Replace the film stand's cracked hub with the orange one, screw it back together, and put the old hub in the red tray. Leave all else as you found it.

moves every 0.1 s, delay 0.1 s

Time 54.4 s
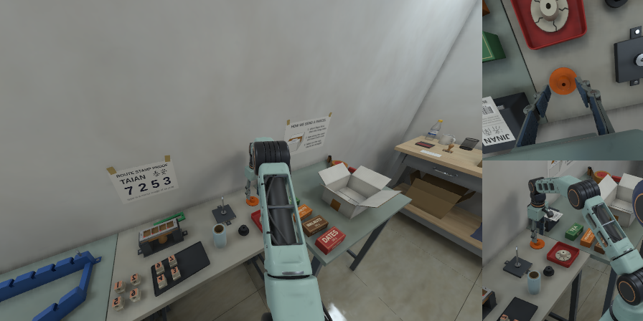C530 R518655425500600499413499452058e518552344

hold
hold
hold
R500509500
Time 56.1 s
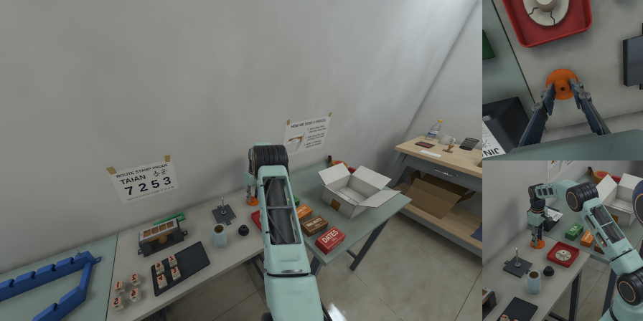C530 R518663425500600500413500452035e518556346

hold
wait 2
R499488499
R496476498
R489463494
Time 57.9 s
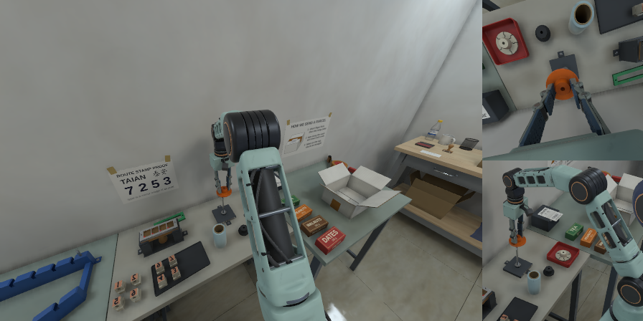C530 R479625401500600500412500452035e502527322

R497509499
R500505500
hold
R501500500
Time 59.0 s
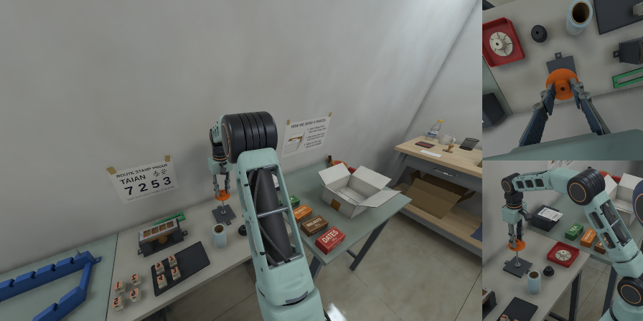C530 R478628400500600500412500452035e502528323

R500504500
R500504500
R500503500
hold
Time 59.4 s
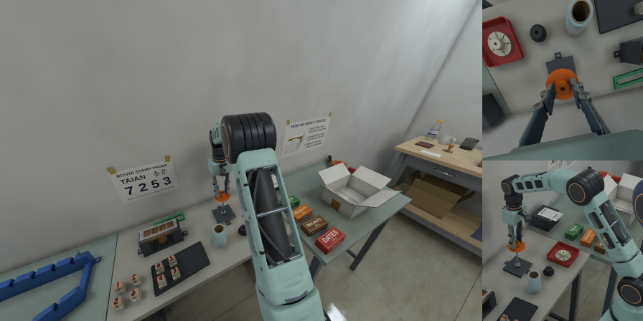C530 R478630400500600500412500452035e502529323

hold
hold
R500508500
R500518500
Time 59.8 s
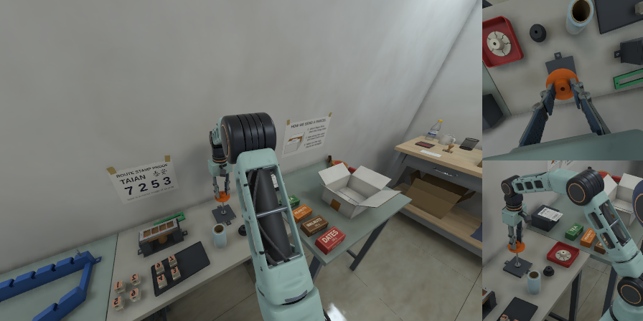C530 R478631400500600500412500452035e501529323

R500528500
R500534500e493510509
R501537500
R500536500
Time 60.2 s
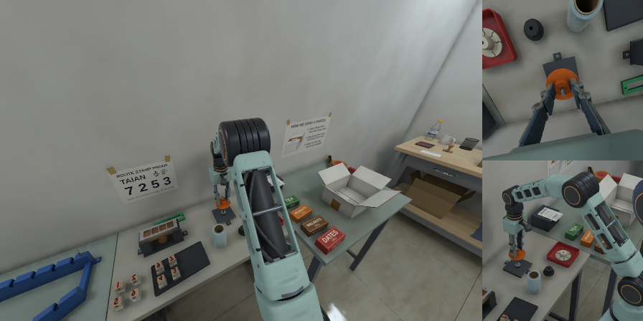C530 R478646400500600500413500452035e499534328

R500531500
R500523500
R500515500
R500508500
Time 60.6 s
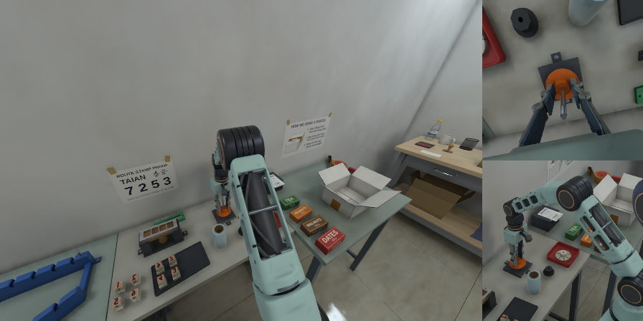C530 R478657400500600500413500451035e498538331

R500503500
hold
hold
R500501499500500500521
hold
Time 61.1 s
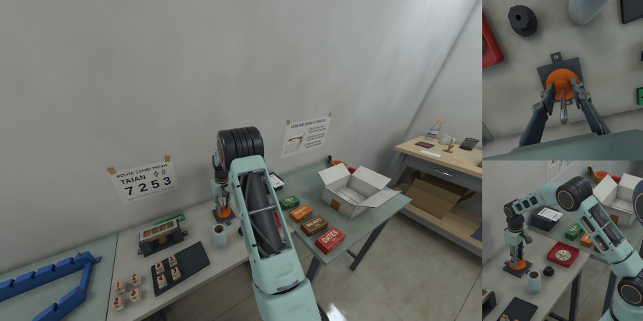C530 R478658401500600500413500451035e498539332

R500501500
hold
hold
hold
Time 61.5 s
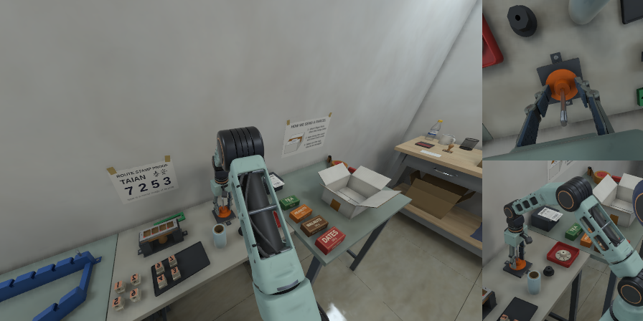C530 R478658400500600500413500451056e498539332

R500496500
R500489500
R500477500
R500466501
R500460500
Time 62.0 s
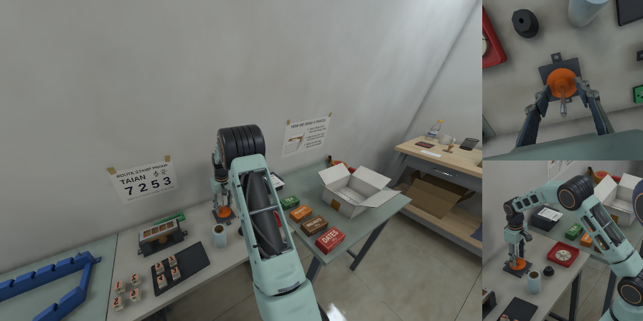C530 R478651400500600500413500452056e499535328

R500459500
R500464500
R500471500
R500480495500500499522
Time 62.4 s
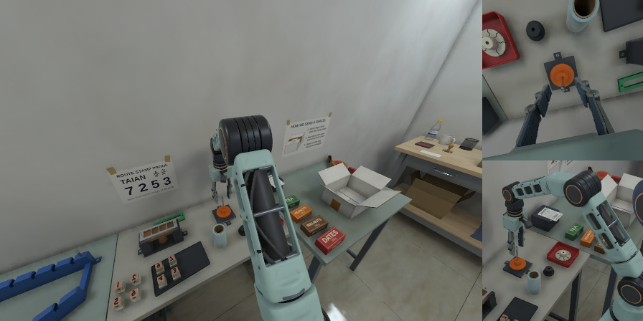C530 R478634400500600500412500452056e501529323

R500488484
R499495470
R499501458
R500506451
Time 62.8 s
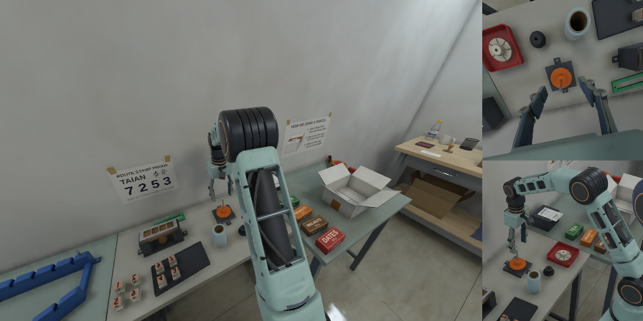C530 R478630393500600501413501452078e501524317

R500509448
R500511452
R500513455
R500512466
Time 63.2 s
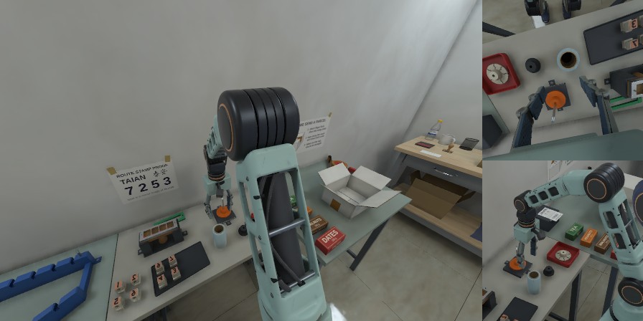C530 R477634371500600501413501452078e504516304

R500510478
R500507489
hold
hold
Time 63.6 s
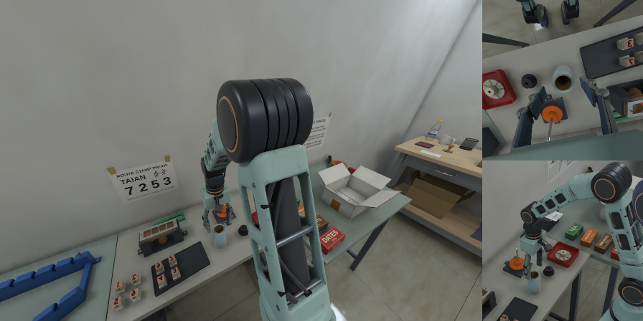C530 R477638361500600501413500452078e505513299

hold
R500510500499500500500
R500519500
R500525500
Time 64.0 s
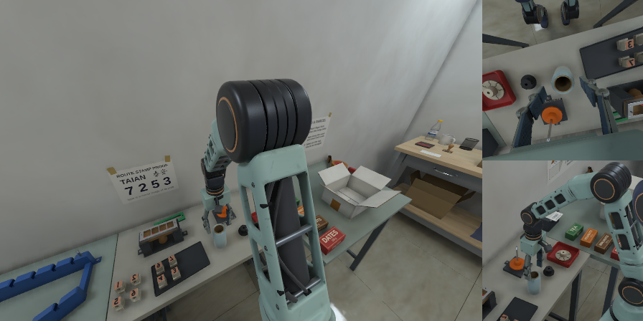C530 R477640361500600500413500451078e504514300

R500526500
R500520500
R500512500
hold
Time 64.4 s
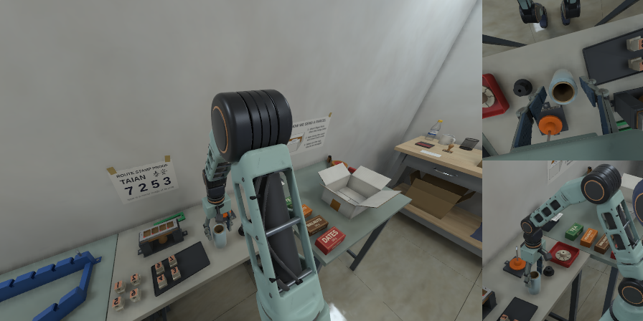C530 R477650360500600499413500451078e501517306

hold
hold
R500500500499500500475
hold
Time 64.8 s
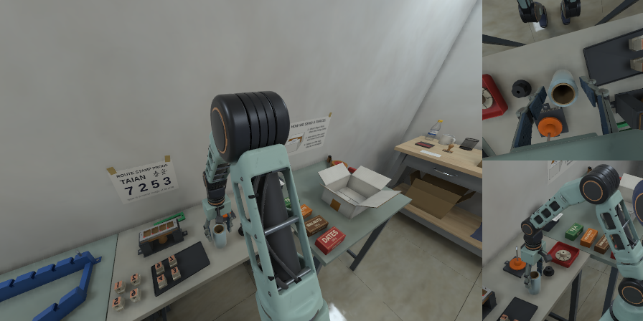C530 R477651360500600500413500451078e501518307

R500500500500500500500
hold
hold
R500500500500500500496
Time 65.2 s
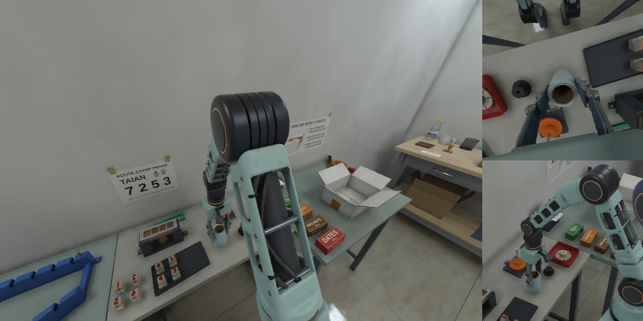C530 R477651360500600499413500451055e501518307

hold
R500500500500500500496
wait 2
R499489501
R499477503
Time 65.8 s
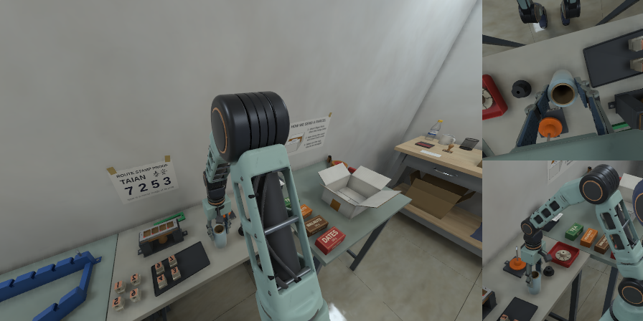C530 R477651360500600499413499451055e501518307

R500463509
R501456517
R500456525
R500459531
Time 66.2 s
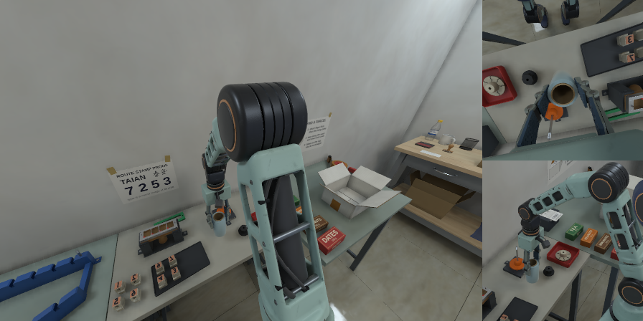C530 R477634366500600499413500451055e504514301

R500464536
R500468539
R500472542
R500477543
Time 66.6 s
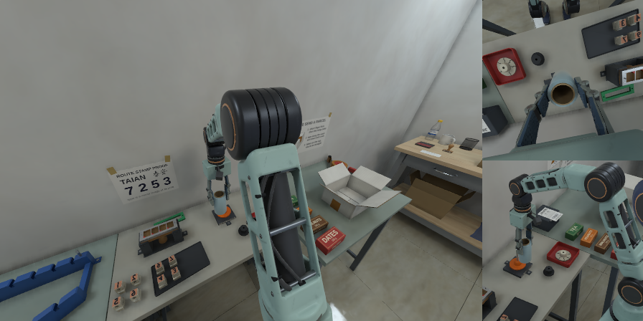C530 R477617384500600498413500452055e504518308

R500485542501500501500
R500495536
R500507525
R500519513
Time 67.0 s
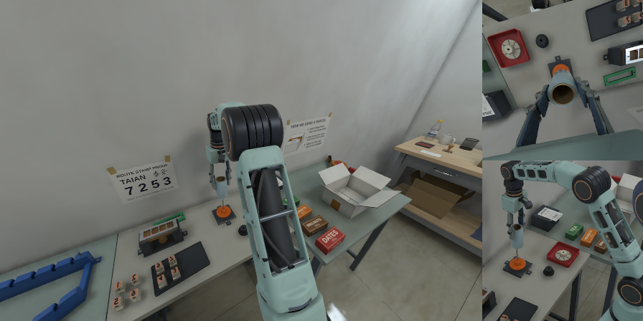C530 R478615399500600498412499452055e502526319

R500534504
R500545500
R500546499
R500540499
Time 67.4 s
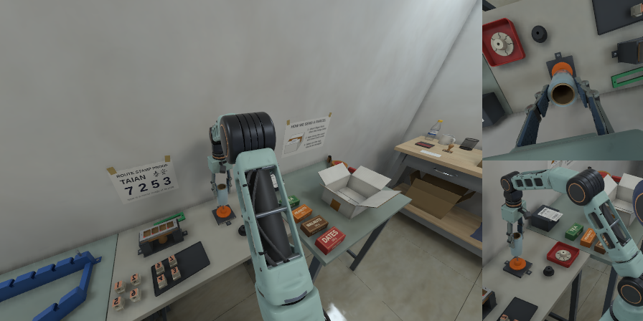C530 R478630401500600499413499452055e501529323

R500531499
R500523500
R500515500
R500510499
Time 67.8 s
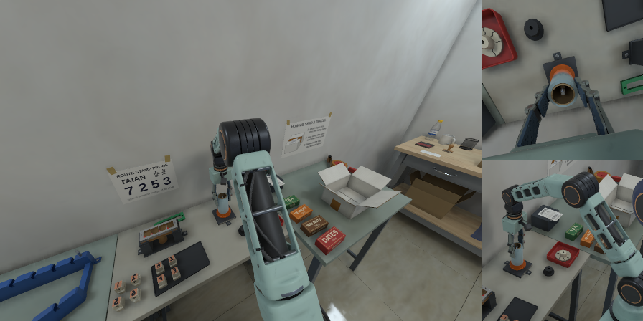C530 R478642400500600499413499451055e500533327

hold
R500503500
hold
hold
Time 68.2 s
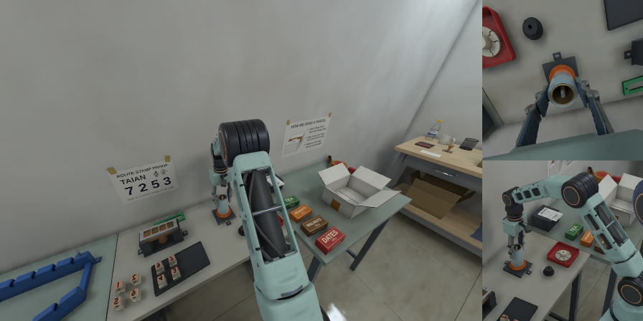C530 R477644401500600500413499451055e500533328

R500500500
hold
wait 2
R500500500500500500518
hold
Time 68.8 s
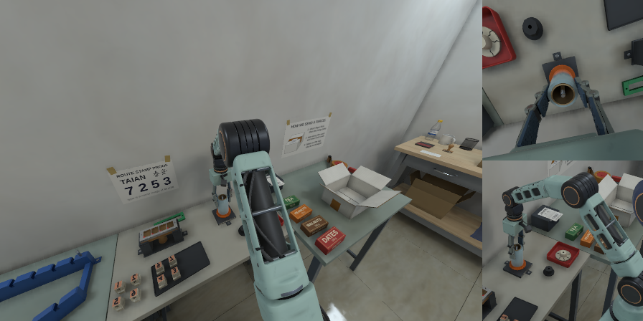C530 R477644401500600499413499451055e500533327

hold
hold
hold
hold
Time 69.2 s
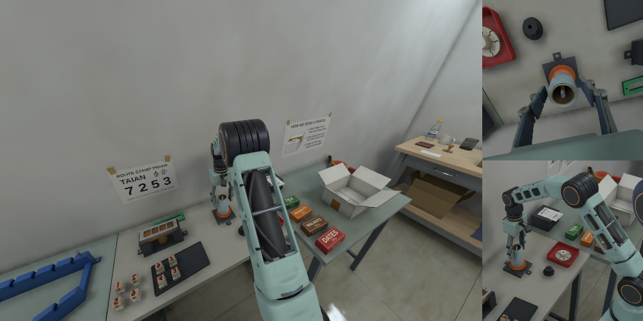C530 R478644401500600499413499451074e500533327

R500497500
R500489500
R500479500
R500471500
R503471498499500500483
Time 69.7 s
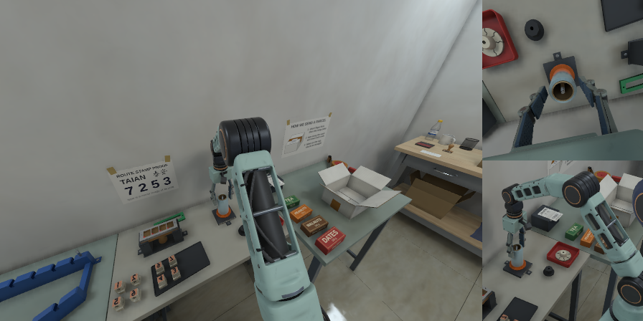C530 R478639400500600500413499451074e500532326

R509477492
R517486484
R527495473
R533503466
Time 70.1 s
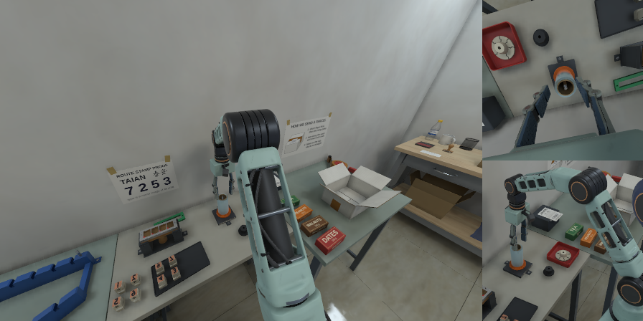C530 R481629397500600499413499451057e503526320

R534512466
R532521468500500499500
R529531471
R523536477
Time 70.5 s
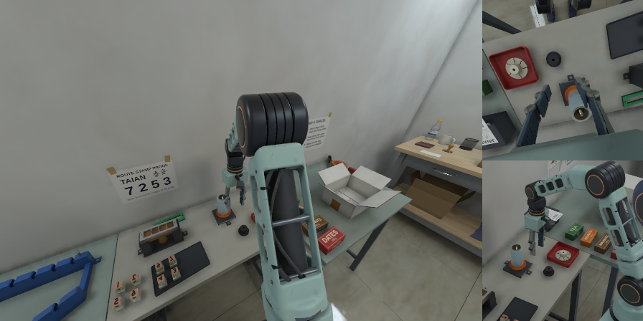C530 R496634382500600500413499451057e510518310

R516539484
R510537490
R504527495
R501515498
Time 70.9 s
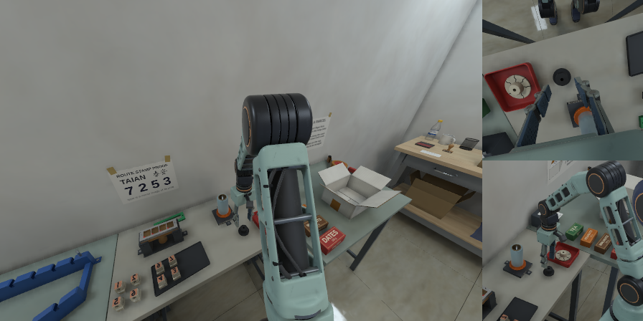C530 R503652374500600499413499451057e511520314

R500506500
R500501500
hold
hold
R500509500500499500500
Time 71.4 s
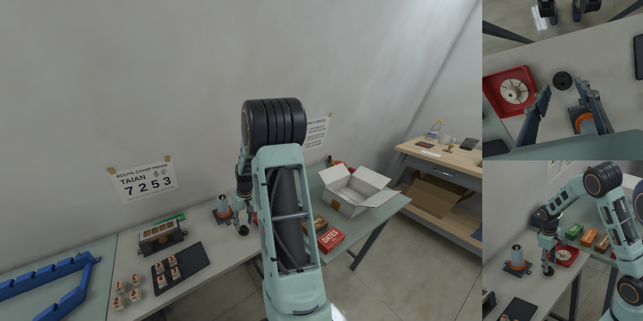C530 R503654374500600499413500451057e511521315

R501517500501499500500
R501518500
R500512500
R500506499
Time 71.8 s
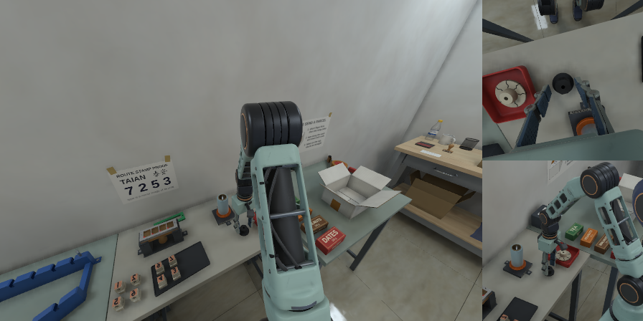C530 R504660374500600500413500450057e511523318

hold
hold
R500499501500499500460
R500500501500499500460
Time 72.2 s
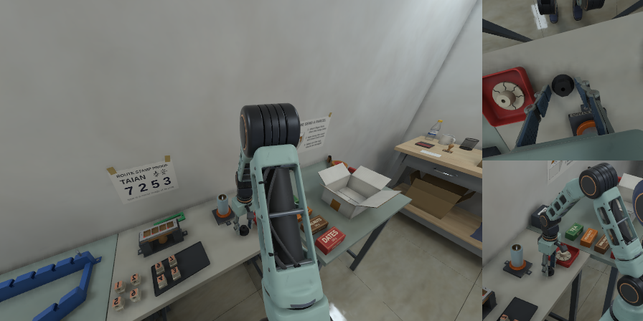C530 R504661373500600500413500450057e510524319

R500500500500500500460
R500500499500500500460
R500500500500500500466
hold
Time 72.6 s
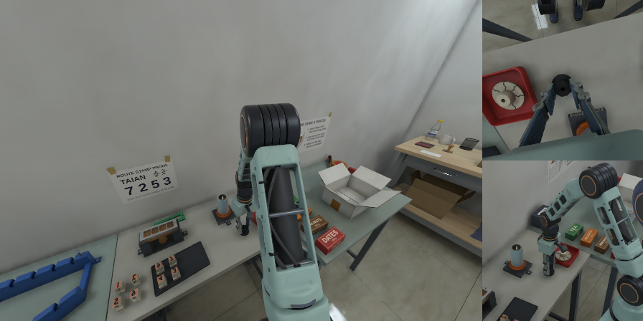C530 R504661373500600500413500450033e510524319

hold
hold
R500489500
R499477501
